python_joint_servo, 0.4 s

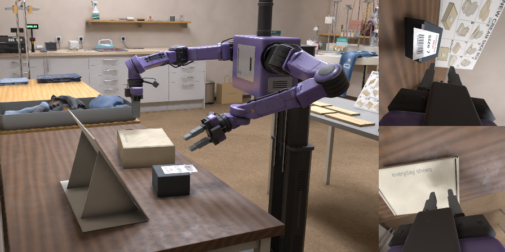R joints 85 22 89 70 -61 -103 80, 596 -98 969, 0 0 -100, 2 -100 0, 30. L joints 114 101 27 135 -31 49 -7, 471 349 956, 90 4 -44, 44 2 90, 35. Torso joints 816. Base. Camera 859 1789 1379, -25 -94 -24, -97 25 2
right.servo_j([1.483, 0.380, 1.553, 1.221, -1.067, -1.804, 1.392])
right.gripper.move(0.030)
left.servo_j([1.998, 1.756, 0.477, 2.361, -0.538, 0.860, -0.129])
left.gripper.move(0.035)
torso.move(0.816)
base.move(0.000, 0.000, 0.000)

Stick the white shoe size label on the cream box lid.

right.servo_j([1.479, 0.370, 1.553, 1.194, -1.069, -1.802, 1.375])
left.servo_j([2.005, 1.734, 0.470, 2.356, -0.536, 0.871, -0.122])
base.move(-0.017, -0.001, 0.077)
